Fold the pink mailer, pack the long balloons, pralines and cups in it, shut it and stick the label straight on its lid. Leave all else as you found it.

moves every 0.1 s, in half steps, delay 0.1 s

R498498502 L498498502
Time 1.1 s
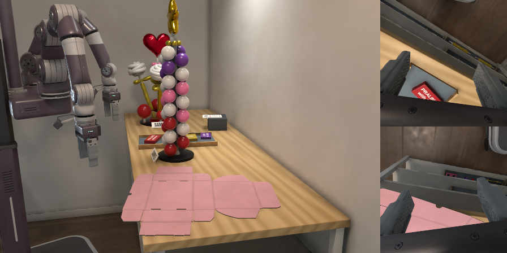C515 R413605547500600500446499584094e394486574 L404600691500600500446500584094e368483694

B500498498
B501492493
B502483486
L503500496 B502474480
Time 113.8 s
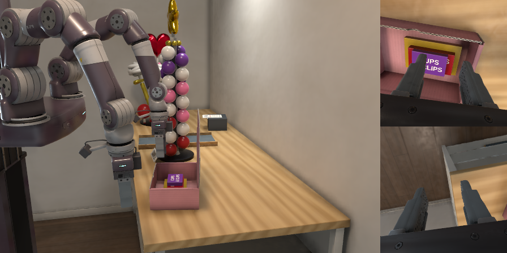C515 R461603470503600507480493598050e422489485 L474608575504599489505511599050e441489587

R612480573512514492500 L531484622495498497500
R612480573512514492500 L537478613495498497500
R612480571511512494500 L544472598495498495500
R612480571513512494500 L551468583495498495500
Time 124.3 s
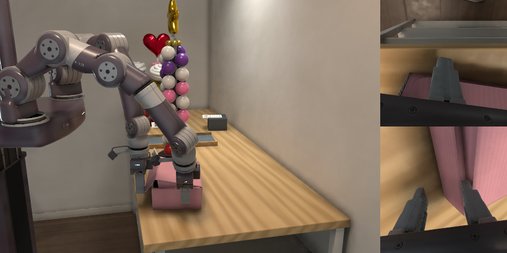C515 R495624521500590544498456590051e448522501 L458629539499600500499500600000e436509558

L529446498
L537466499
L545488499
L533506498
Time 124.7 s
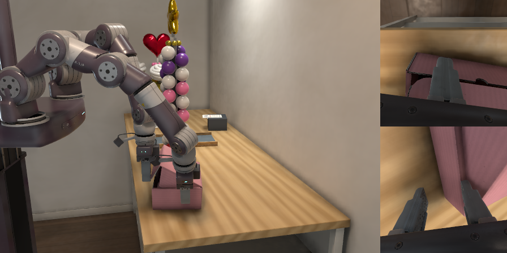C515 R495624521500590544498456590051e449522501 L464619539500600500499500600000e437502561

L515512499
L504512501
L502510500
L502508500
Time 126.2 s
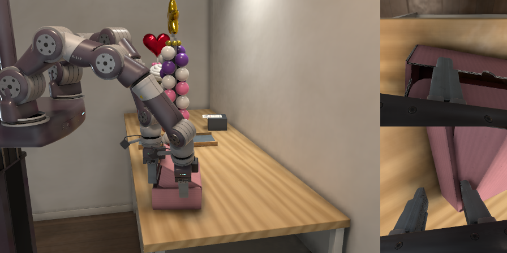C515 R494618521500591542499458591050e447516502 L468621539500600500499500600000e439505561

R491444502
R496446509
R499468526
R496494540
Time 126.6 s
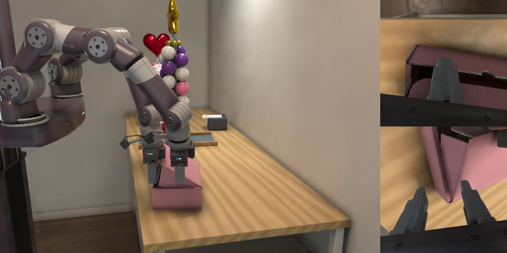C515 R491606521500591542499458591050e443505503 L468621539500600500499500600000e439505561

R490526529
R486546509
R488540500
R490526498
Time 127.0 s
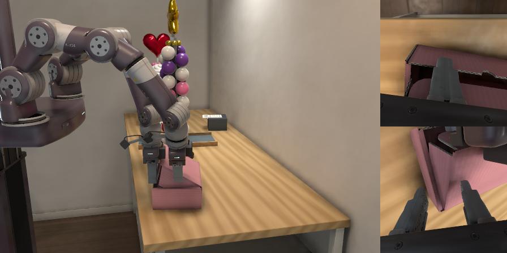C515 R489610527500591542499458591050e443507506 L468621539500600500499500600000e439505561

R492522500
R494520501 L500512502
R494518499 L493500505
R492522500 L486486507
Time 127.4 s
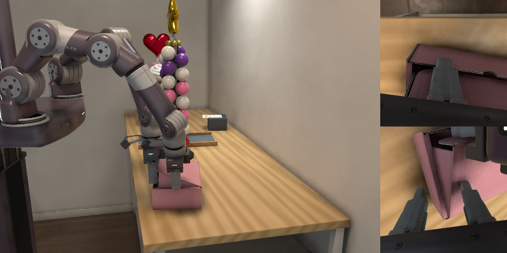C515 R488615527500590543499457590050e443510505 L469621538500600500499500600000e439505561

R491526502 L469468510
R491528502 L449456519500496500500
R492526500 L442462554497470495500
R494524501 L452472588493442493500
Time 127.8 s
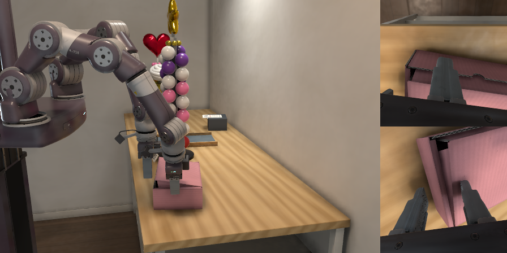C515 R487620527499590543499457590050e444513505 L463616540500600500498500600000e435498562

R497518504 L461478602493430493500
R499514504 L468480602493428495534
R500510502 L474482601491428494500e505466558
R500504502 L482484602491426492500e508474563
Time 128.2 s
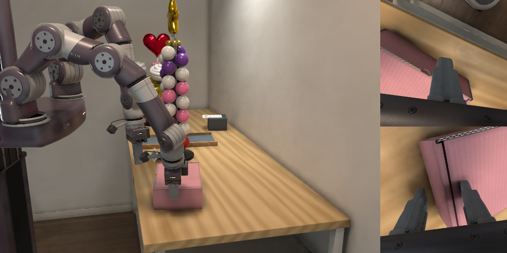C515 R486624527499590543499457590050e445516505 L454610560507600496452507587006e432487574

R498486502e500502502 L491488606491428492500e511482569
R498464498496496499500 L498492612493428493500
R498440479487478495500 L502490613494428491500
R494428460477460491500 L502490615494428489500
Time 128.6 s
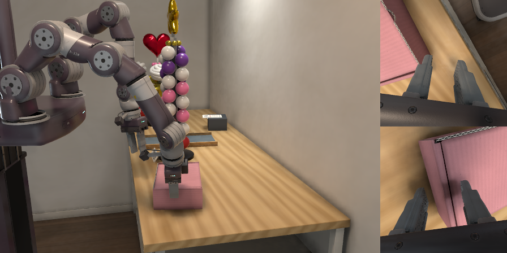C515 R486621527499591542497458591050e444514505 L452608583516599495414516549034e434482589

R489438445471452490500 L502490615496428489500
R485460434469448490500 L503492607498432489500
R480478416471448490500 L503494568499456494500
R475486399471448490500
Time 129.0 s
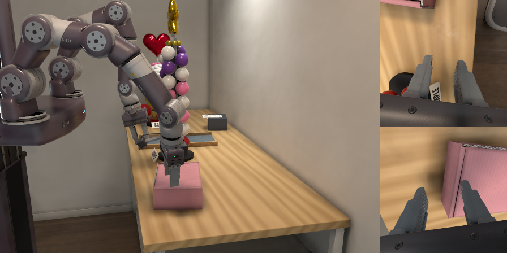C515 R484609515496597523464477590050e440502506 L453606607525597500403525498034e434481606

R473490389472448488500 L500498502
R474490395475452491500
R480494437485470495500
R492496480492488498500
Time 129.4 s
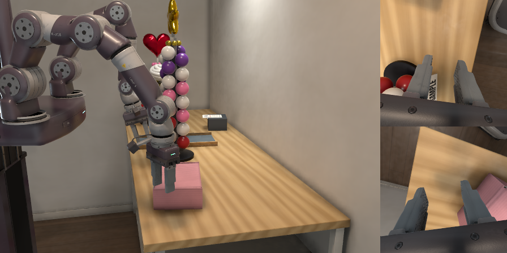C515 R479607493499600503432497573050e435497500 L453606610525597502404525492034e433481608

hold
hold
L498500502
hold
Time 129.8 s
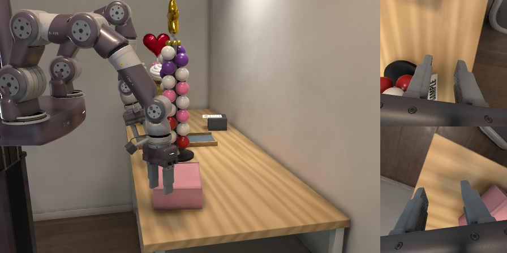C515 R479607491500600500428500569050e434496500 L453606610525597502404525492034e433481608

R496498497
hold
hold
hold
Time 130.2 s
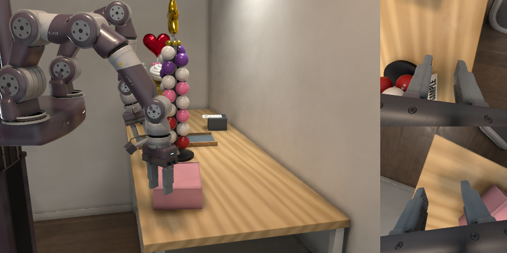C515 R479606490500600500428500569050e434496499 L453606610525597502404526492034e434481608

B500502501
B500509503
B500519505
B500529508
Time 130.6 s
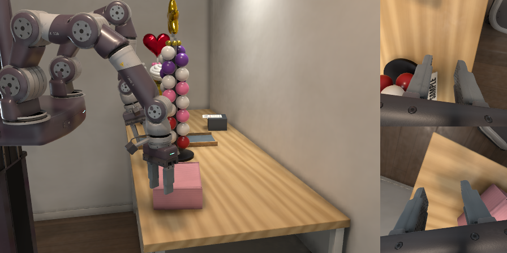C515 R479607492500600500427500569050e434496501 L453606612525597503404526492034e433481610

R498496510 B500538511
B500545513
B499552515
B499558517
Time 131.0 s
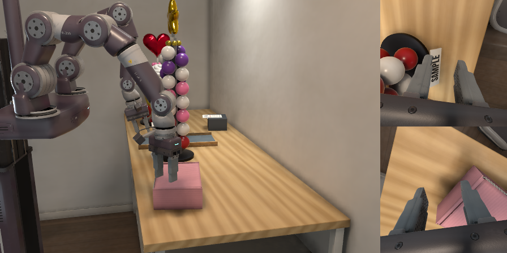C515 R481607515500600500425500566050e436496519 L451606634525597504404525488034e432481628

B499564519
B499567520
B499567520
B499567520
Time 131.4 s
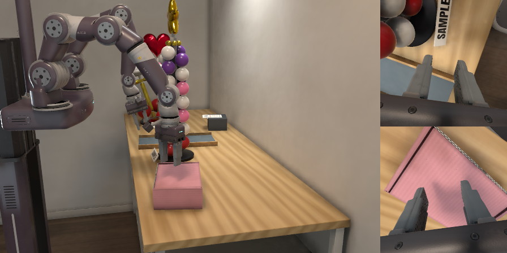C515 R483607550500600500421500562050e437496551 L446606667525597505405526482034e427481659

B499566520
B499563519
L498498500 B500558517
B500553515
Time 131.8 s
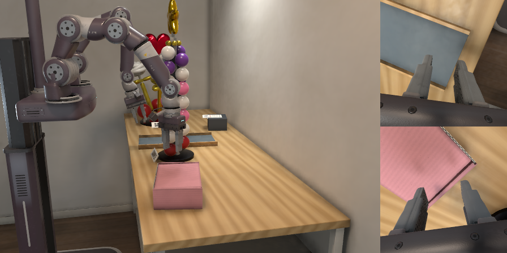C515 R482606586500600500418500557050e437496584 L438606700525597506406526477034e420481691

B500547514
B500537511
B500529509
B500520506
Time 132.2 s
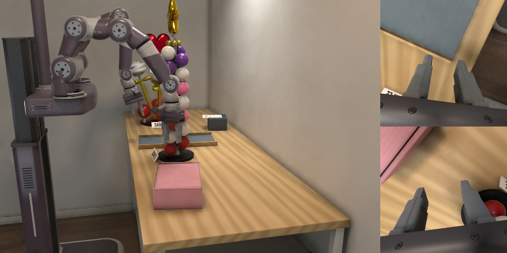C515 R481606610500600500416500554050e436496607 L433606722525597507407525473034e414481714

B500510503
R499500496
hold
hold
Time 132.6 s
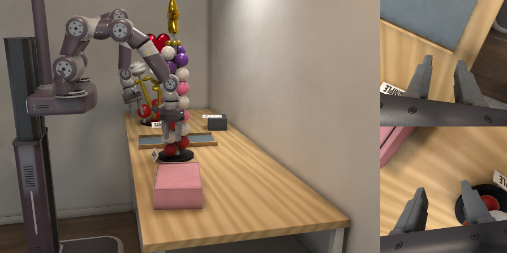C515 R481607614500600500415500553050e435496614 L431606726524597507407526473034e412481720

hold
hold
L527496518502498490500
L557494534506496481500
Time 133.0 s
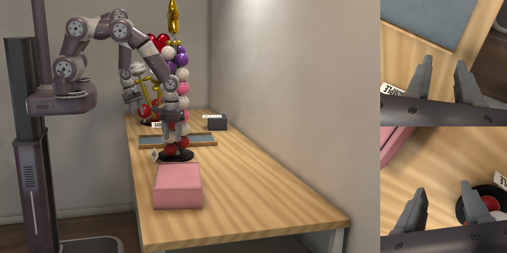C515 R481607614500600500415500553050e435496614 L432606726525596508408526472034e412481720

L568494538509494477500
L573492543509494475500
L584490557510492471500
L596490572511490467500
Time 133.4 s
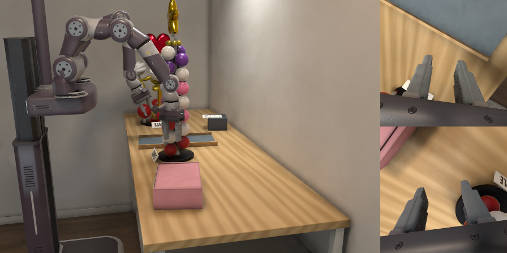C515 R481607614500600500415500553050e435496614 L448604736541590515415544471034e414483723

L598492581513488466500
L593494586512488468500
L588498579514496470500
L588502568516506471500
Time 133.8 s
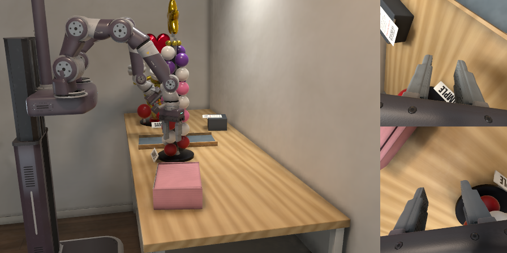C515 R481607614500600500415500553050e435496614 L469603753559577526430564469034e418491730

L586506562514512470500
L582510559514514470500
L579514556514514470500
L573518555512514470500
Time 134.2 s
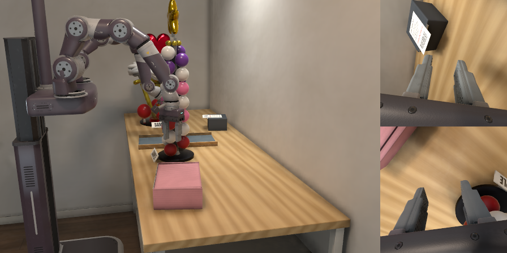C515 R481607614500600500415500553050e435496614 L488606767576559527443581482034e422505739

L565522552510516471500
L561524551510516471500
L555526550510516471500
L548528546509514473500
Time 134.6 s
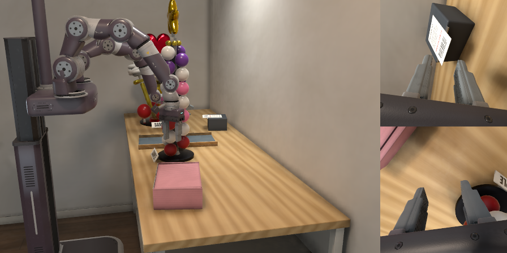C515 R481607614500600500415500553050e435496614 L503611779589540522460592495034e424524747

L525516527505508485500
L505504507
L498496500500500498500
hold
